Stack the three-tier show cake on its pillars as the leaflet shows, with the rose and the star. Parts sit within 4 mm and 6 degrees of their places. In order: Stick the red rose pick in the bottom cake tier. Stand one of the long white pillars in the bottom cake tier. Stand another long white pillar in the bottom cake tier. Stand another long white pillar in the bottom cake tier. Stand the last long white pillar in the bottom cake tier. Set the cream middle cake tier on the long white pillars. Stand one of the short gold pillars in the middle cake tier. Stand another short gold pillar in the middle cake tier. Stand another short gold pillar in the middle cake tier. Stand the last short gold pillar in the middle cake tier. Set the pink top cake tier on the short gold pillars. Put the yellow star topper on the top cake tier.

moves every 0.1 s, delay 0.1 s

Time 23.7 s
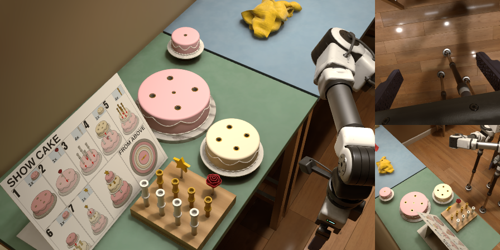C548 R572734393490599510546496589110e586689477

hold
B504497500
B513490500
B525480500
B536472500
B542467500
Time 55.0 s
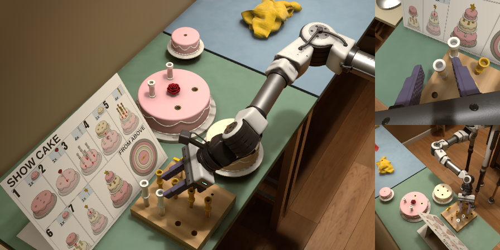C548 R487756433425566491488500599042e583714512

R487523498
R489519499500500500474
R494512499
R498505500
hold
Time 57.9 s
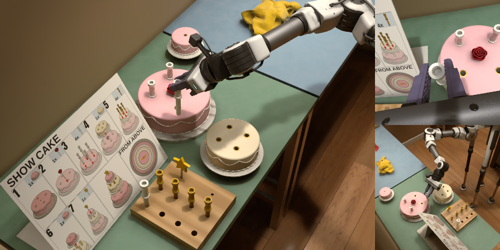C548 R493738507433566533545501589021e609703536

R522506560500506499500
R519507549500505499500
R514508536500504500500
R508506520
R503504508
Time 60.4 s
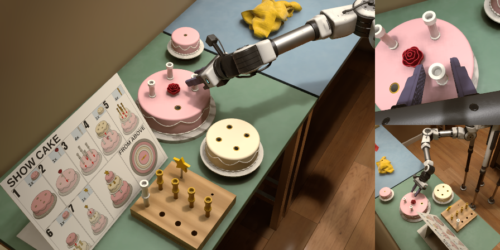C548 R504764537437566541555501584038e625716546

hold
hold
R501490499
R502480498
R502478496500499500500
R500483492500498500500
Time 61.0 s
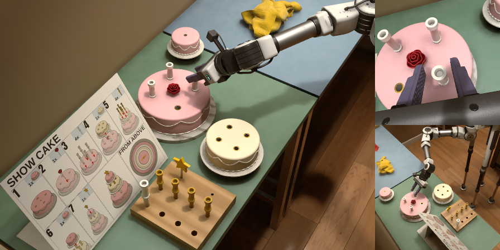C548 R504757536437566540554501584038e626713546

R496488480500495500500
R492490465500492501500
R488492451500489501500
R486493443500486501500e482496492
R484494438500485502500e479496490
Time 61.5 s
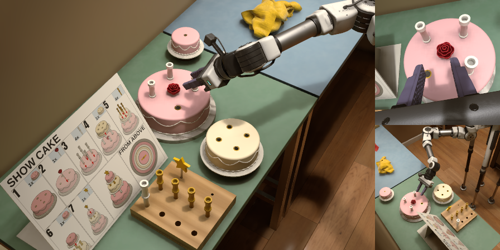C548 R500752516430565529540501592038e620711543

R484495437500484502504
R483496437500484501500
R482497437500484501500
R482499437500483502500
R482501437500483502500e472502481
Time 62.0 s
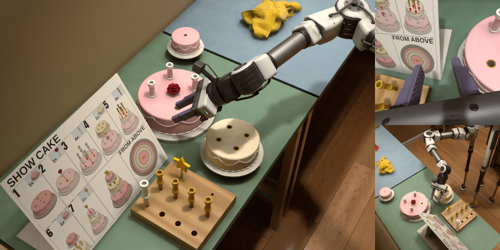C548 R491750482423563508511501599042e606711536

R481503438500483502500e472501479
R480504439500483502500
R480507441500482502500
R480508444500483502500
R482509454500486501500
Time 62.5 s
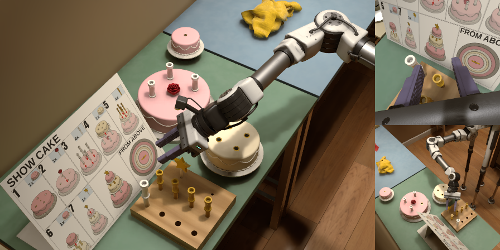C548 R481753451422561484480500598042e592714523

R485508466500490501500
R491506482500495501500
R496503493
hold
hold
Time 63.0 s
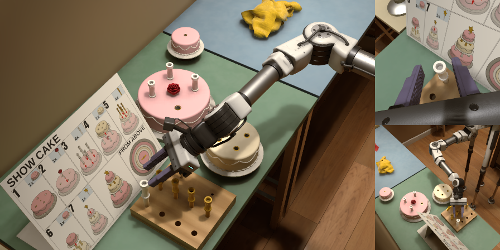C548 R477756441424560477471500596042e587716517

hold
hold
hold
R500500501
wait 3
R494511498
R489520497e493509492
R488524496e492509490
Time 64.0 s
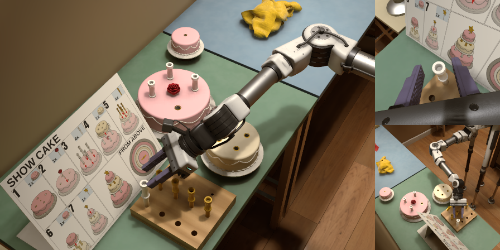C548 R475760440424560477471500596042e585718516

R490519497500499500474
R494512498
R497504500
hold
hold
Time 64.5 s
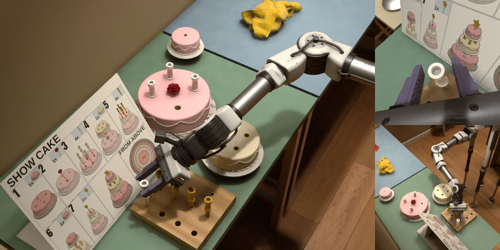C548 R472765439424560476470500595027e584721513

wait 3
R500500500500501500494
hold
R500500500500500500500
hold
hold
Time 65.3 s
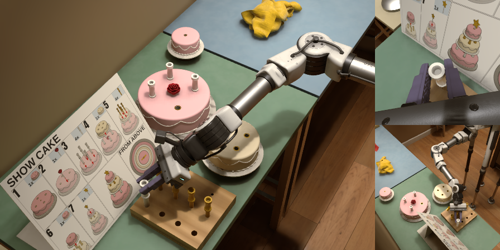C548 R472765439424560477471500596021e584721513

R500489500
R500478501
R499472503500501500500
R497473507500502500500
R492469519500505500500
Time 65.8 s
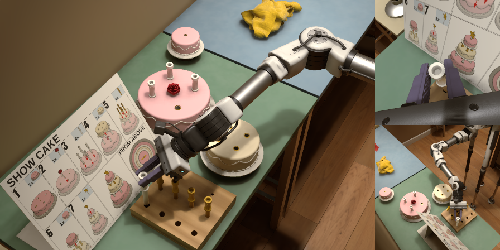C548 R471755441423560478472500596021e584716514

R489465532500508500500
R493467545500510500500
R500472553500510500500
R508480559500509500500e524484525
R515488560500508500500e529489529
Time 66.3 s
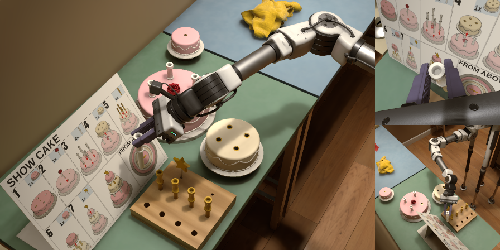C548 R469740461421560489486500599021e588709518

R520495560500507500500
R523499559500506500500
R525502559500506500500
R525504558500505500500
R525505556500505499500
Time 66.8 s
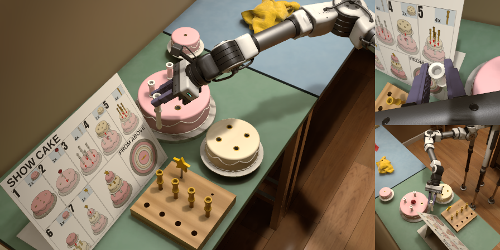C548 R481739496420560499499500600021e610707537

R524505552500504499500e535500519
R520507543500504500500e530501515
R515507532500503500500
R508506518
R503504507
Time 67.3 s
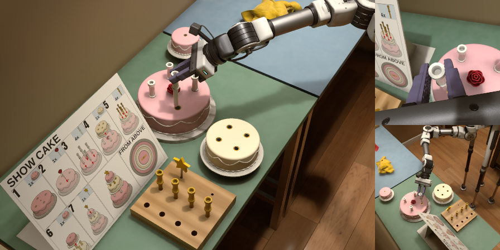C548 R490742516420560504505500600021e622708544

R501502501
R500501500
hold
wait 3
R500503500
R501508500
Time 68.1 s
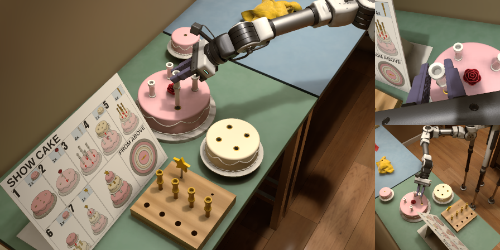C548 R490743517421561504505500600021e623709544

R501513499
R500515499
R500517499
R500519500
R500523500
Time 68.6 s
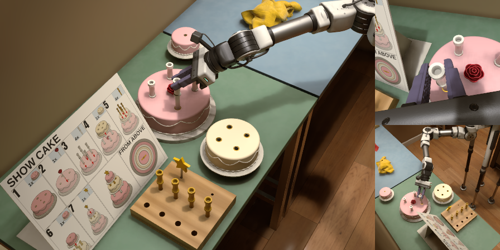C548 R491752517421561504505500600021e623714545

R500527500
R500525500
R500521500
R500513499
R500506499500500500517
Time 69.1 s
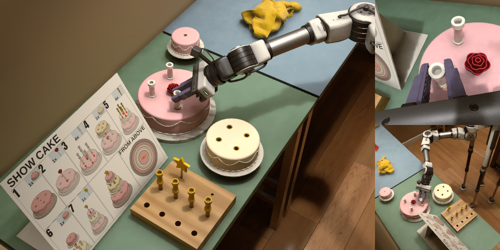C548 R491763517421561504505500600021e622721545

hold
R500501500e500498500
Re500498500
hold
hold
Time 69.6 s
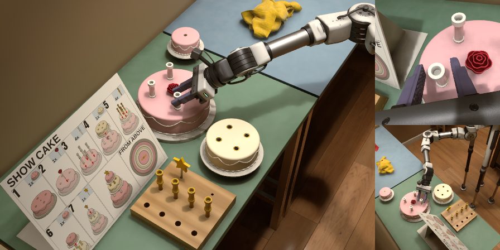C548 R490764517421561504505500600038e622721545

hold
hold
hold
hold
R502489500
R504478500
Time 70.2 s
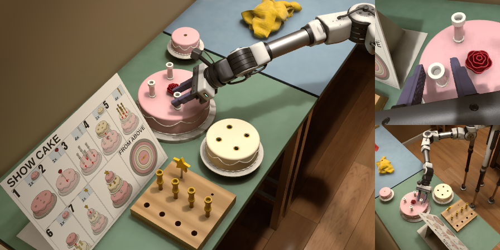C548 R491762517421561504505500600038e623720545

R507478499498500500500
R512487498494501501500
R524497496488501502500
R536504493482501502500e540517512
R547509491477501503500e553526512
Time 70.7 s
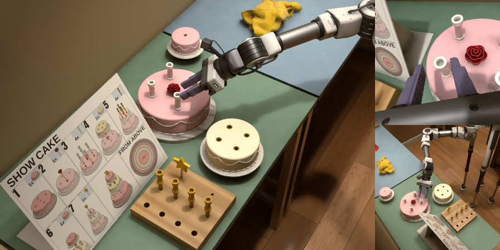C548 R499756515420559497506512599038e629719547

R552512490473502503500e561532509
R552513489471502504500e563536503
R550512487471502504540e559537496
R547512487471501504540e557539490
R544513487471501503540e554538485
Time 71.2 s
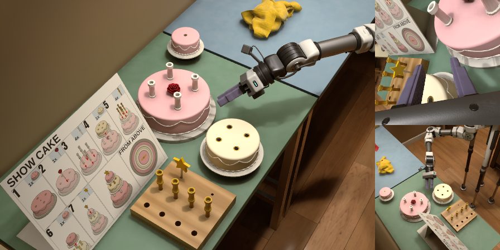C548 R528764510416545471507562578038e665740549

R540513488471502503540
R537512488471502504532
R533512487471502504500
R530511487471501504500
R526511487472501504500
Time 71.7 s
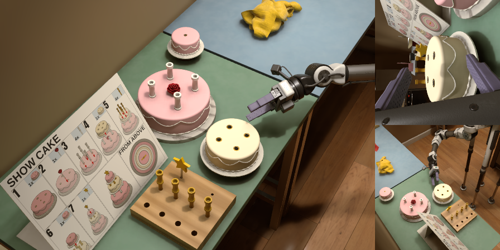C548 R547770504412521457504593536082e689765533

R523511489473501504500
R517511490478501503500
R511509492484500502500
R505507495491500501500
R501505498496500500500
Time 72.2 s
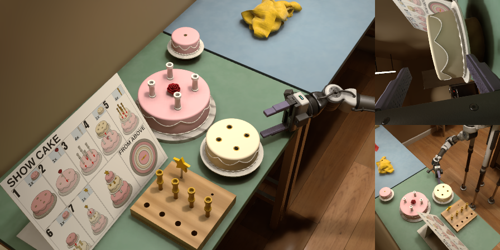C548 R556776500411500455500600501082e697783512

hold
R499501499
hold
hold
R495507498e495506497
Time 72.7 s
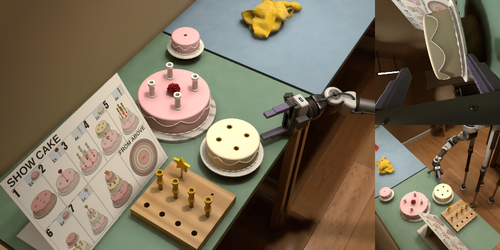C548 R555776499411500455500600500082e697783511

R489514494e489510496
R482512491e484509501
R479506490e481505506
R480502490
R483501492
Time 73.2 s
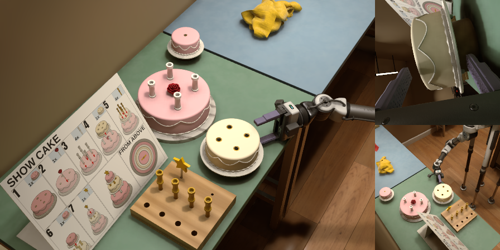C548 R547781495411500455500600500082e689787512

R490500495
hold
hold
R500500500500500500496
hold
hold
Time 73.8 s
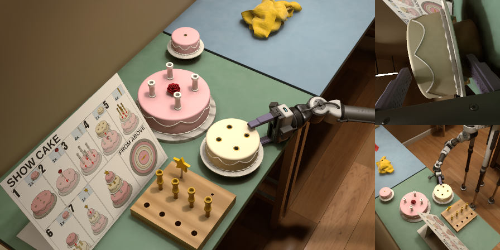C548 R544781494411500455500600500082e686787514

R500500500500500500496
hold
R500500500500500500496
hold
R500500500500500500496
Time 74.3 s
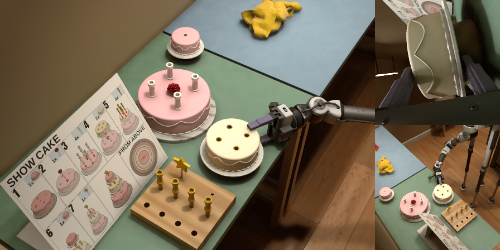C548 R544781494411500455500600500070e686787514

hold
R500500500500500500496
hold
R500501500500500500496
hold
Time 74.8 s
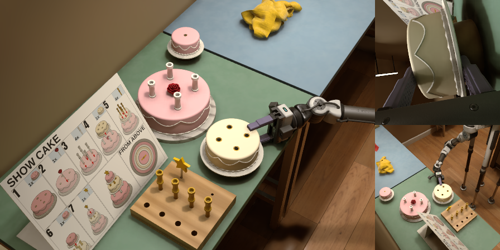C548 R544780494411500455500600500062e686787514

R500501500500500500496
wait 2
R500489500
R500476500
R501463500
R501458500e498478524
